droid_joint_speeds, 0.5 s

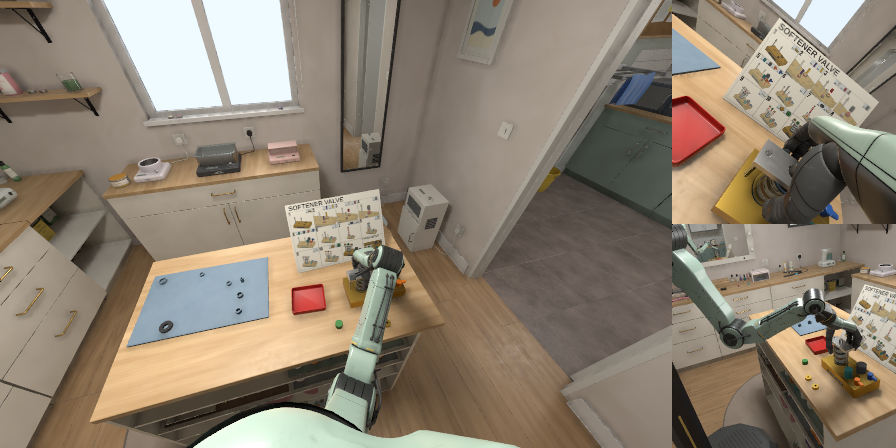R joints 53 19 98 20 -87 -31, 474 -411 115, 0 0 -100, 95 -31 0, 68, tips 20 12 149, 27 99 150, 5 99 150, -16 100 145. Torso joints 718. Camera 67 -45 860, 63 -40 -67, -54 -84 -1

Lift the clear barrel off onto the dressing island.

[0.00, 0.00, 0.00, 0.00, 0.00, 0.00, 0.71, -0.002, 0.030, 0.000, 0.000, -0.033, 0.000, 0.001, -0.030, -0.001, 0.000, -0.032, 0.000, 0.000]
